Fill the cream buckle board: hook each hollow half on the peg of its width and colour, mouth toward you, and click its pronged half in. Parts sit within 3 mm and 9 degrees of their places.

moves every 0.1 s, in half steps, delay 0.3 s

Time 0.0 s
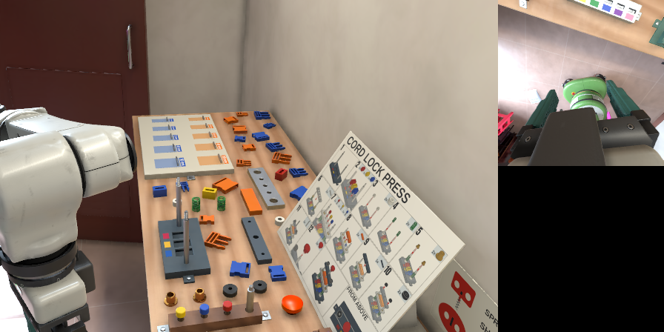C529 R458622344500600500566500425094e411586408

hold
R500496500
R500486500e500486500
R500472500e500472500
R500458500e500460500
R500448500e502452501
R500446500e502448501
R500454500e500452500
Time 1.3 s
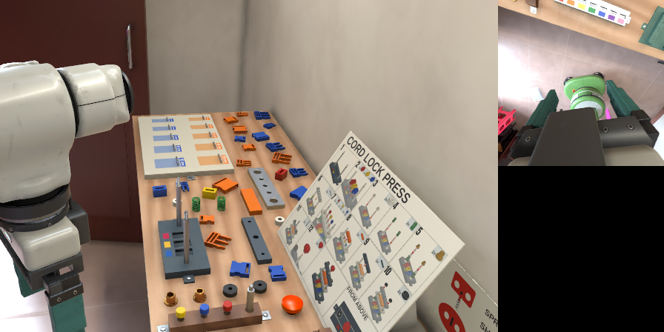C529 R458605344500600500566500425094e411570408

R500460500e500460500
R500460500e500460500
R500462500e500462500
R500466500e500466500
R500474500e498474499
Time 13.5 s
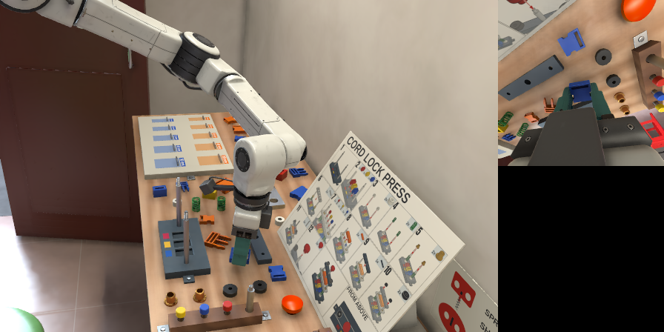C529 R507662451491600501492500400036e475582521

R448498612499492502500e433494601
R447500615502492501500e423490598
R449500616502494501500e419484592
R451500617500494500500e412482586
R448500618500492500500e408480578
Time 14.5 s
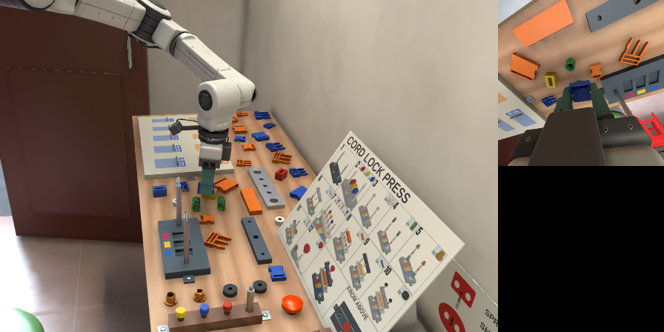C529 R484659506491600499505500400036e441574564

R449500616502492501500
R449500616500492500500
R448500618500492500500e411470518
R448498618500492500500e423470512
R451498617502492501500e427476506
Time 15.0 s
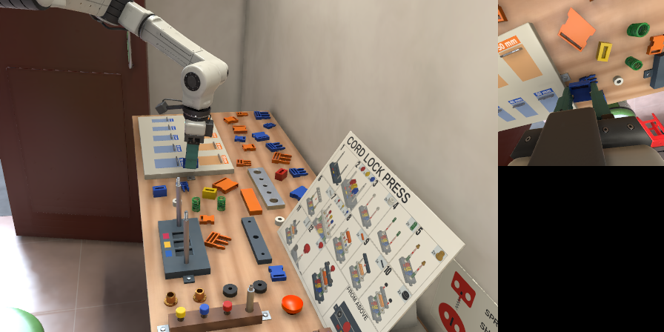C529 R469659540491600498513500401036e409565577

R449500616500492500500e432482502
R449500616500492500500
R449500616502492501500
R451502615502492501500
R454510605500494500500e470504495
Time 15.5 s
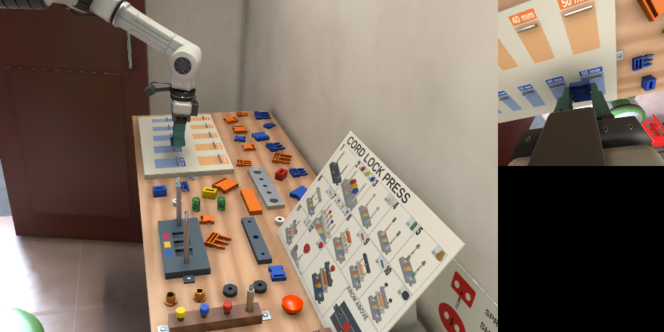C529 R456659571490599497520499402036e390559579

R462520589501494498500e483512495
R476528555e495520494
R488534526e504524495
R495524509
R499510502
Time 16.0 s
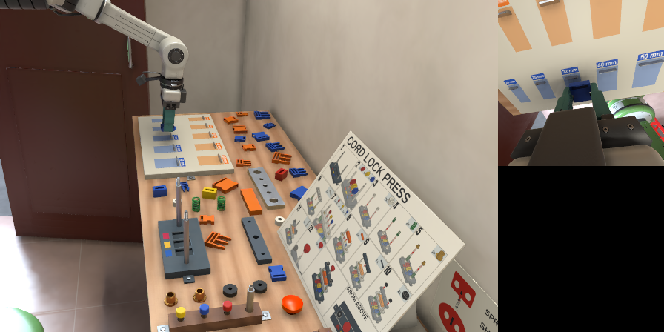C529 R445663596491600497526499403036e382562577

hold
R500500500
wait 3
R500502500
R500506500
R502510501
R502510501
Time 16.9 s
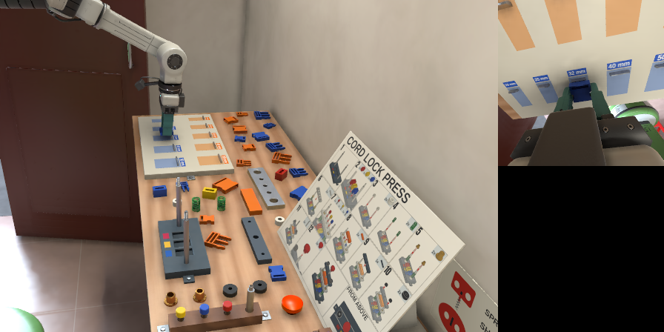C529 R445666597491600498526500403036e383564577

R500510500
R498510499
R498510499
R500500500
hold
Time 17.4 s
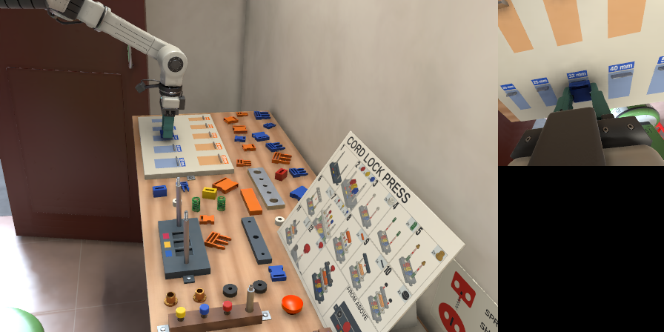C529 R445668597491600498526500403036e384566576

hold
hold
hold
hold
R499492497
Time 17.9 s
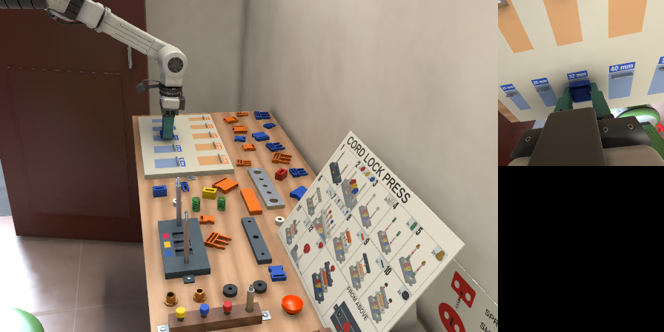C529 R445668597491600498526500403036e384566576

R499488497
R498490499
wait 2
R501498498
hold
R500498500
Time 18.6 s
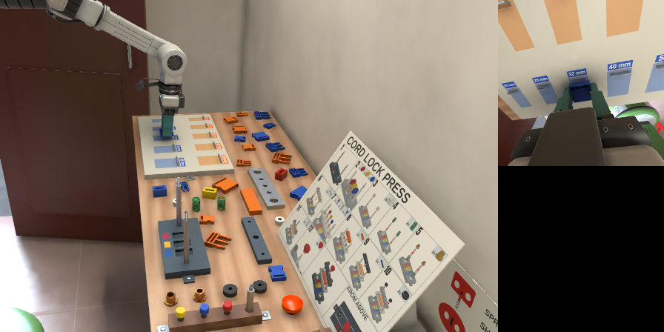C529 R445667597491600498526500403036e383565577

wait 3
R500502500
R499504502
R500506500
R500508500
R500508500
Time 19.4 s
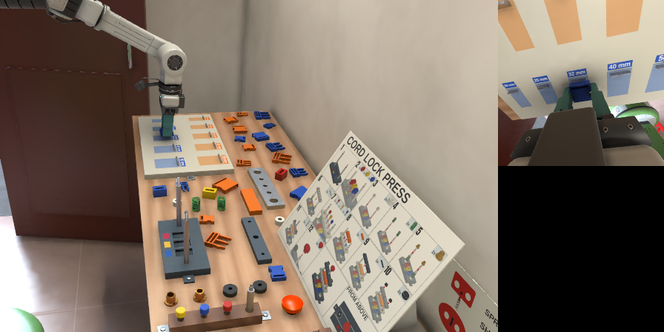C529 R445667597491600498526500403036e383565577

R500508500
R500510500
R501510498
R501508498
hold
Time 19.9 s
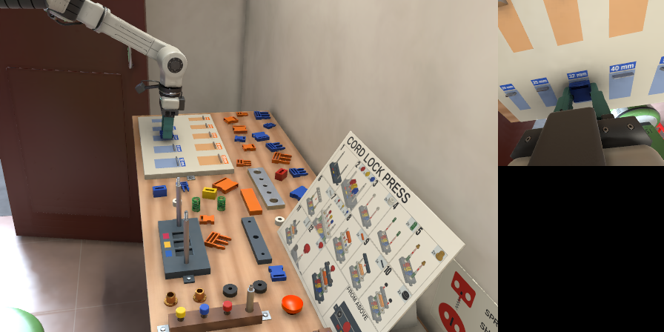C529 R445669598491600498526500403036e384567576

hold
hold
R501500498500500500510
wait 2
R501498498498500499500
hold
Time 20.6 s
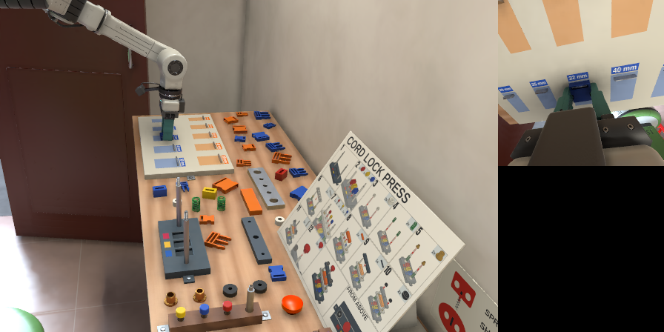C529 R445670598491600498526501403036e384567576

hold
R500500500
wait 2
R500474500500500500504
R501452496
R510444482500506500500e493456510
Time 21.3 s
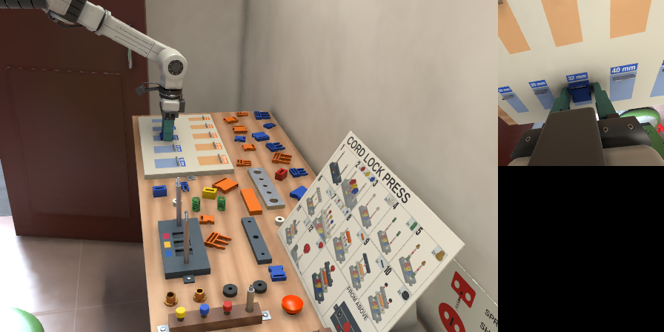C529 R445670597491600497526500403046e384568576

R522454463500512500497
R537472434500522500500
R551488409501530498500
R561496393501534498500e546498506
R561498391501534498500e559500506
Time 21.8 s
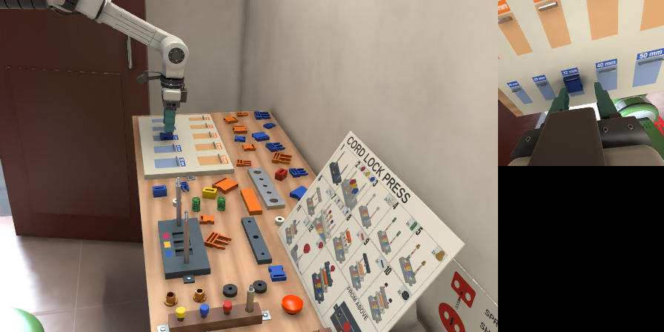C529 R449659590491600498517500402050e384559578

R561500391499534497500e566502504
R560500389499534497500
R562500389499534497500
R562500389498534499500
R561498391498536499500e595512486
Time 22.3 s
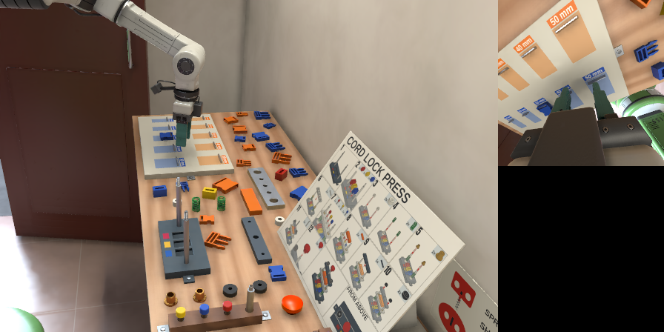C529 R465659561493600501486500401043e399560579

R561498391499536497500e599514479
R562500389499534497500e601514473
R562500389499534497500
R563498392499534497500
R561500391499534497500
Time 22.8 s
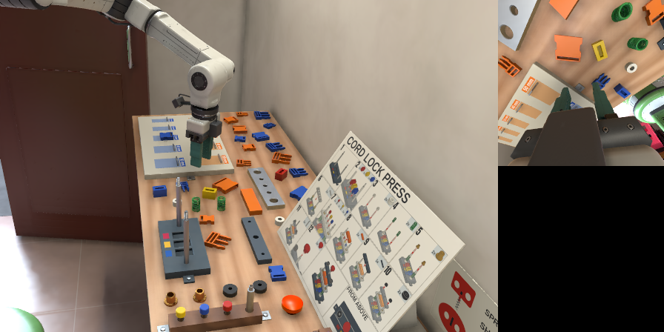C529 R481659532495600502456500410043e424564574

R562500389499534497500e600514441
R562500389499536497500e600506435
R562498389499536497500
R562498389499534497500
R561498391499534497500
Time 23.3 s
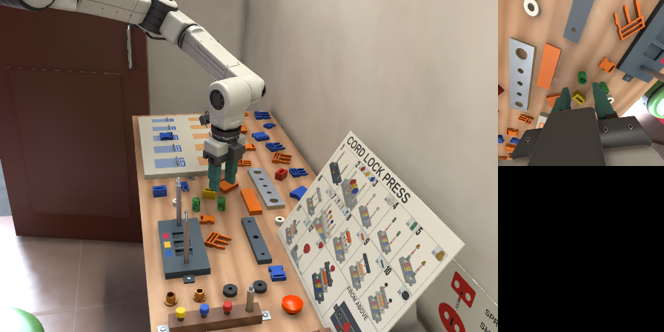C529 R497659502497600502430500429043e450568560

R561500391498534499500e576506411
R562500389498534499500e572502405
R562498389497534497500e565504401
R559500393497534497500e554506402
R556506400497532497500e543508402
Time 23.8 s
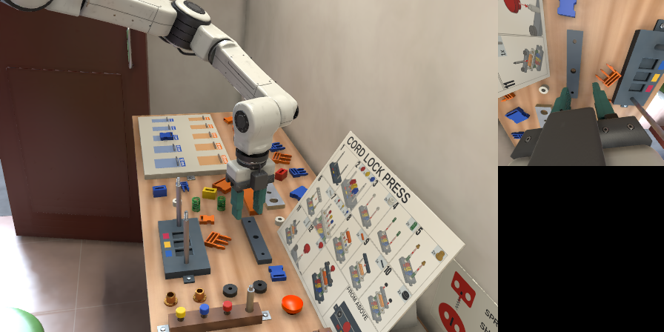C529 R514659473498600502411499455043e472571536

R543528421498526499500
R529548446498518499500
R515552471
R507544490501502498500
R502528501501500498500
